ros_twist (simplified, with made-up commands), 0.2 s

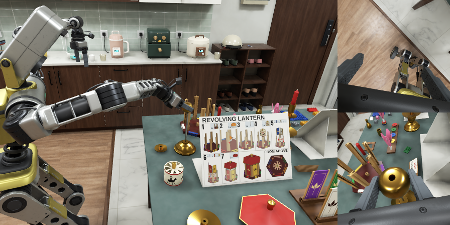R 707 -138 254, 82 -4 -57, -5 -100 0, 54. L 304 365 373, 0 0 -100, 25 -97 0, 110. Base. Camera 187 -994 746, 39 79 -47, 90 -43 3

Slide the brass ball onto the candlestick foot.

right_twist: {linear: {x: 0.021, y: -0.001, z: -0.044}, angular: {x: 0.00, y: 0.00, z: 0.00}}
right_gripper: {position: 0.044}
left_twist: {linear: {x: 0.000, y: 0.000, z: 0.000}, angular: {x: 0.00, y: 0.00, z: 0.00}}
left_gripper: {position: 0.110}
cmd_vel: {linear: {x: 0.000, y: 0.000}, angular: {z: 0.00}}
